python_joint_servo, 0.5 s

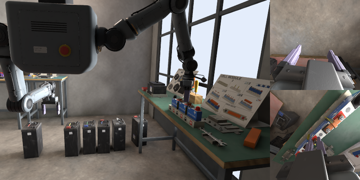R joints 1 129 -65 106 -23 24 35, 175 -680 943, 0 0 -100, 88 -47 0, 16. L joints 4 1 0 97 5 -101 -5, 454 259 751, 0 0 -100, 0 -100 0, 94. Torso joints 418. Base. Camera -770 -295 1175, 98 -7 -19, -6 -100 3
right.servo_j([0.024, 2.243, -1.138, 1.856, -0.396, 0.412, 0.606])
right.gripper.move(0.016)
left.servo_j([0.066, 0.015, 0.003, 1.687, 0.079, -1.754, -0.082])
left.gripper.move(0.094)
torso.move(0.418)
base.move(0.000, 0.000, 0.000)

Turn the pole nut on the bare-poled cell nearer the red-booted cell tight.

right.servo_j([-0.101, 2.270, -1.148, 1.865, -0.239, 0.409, 0.034])
left.servo_j([0.066, 0.014, 0.004, 1.685, 0.079, -1.752, -0.083])
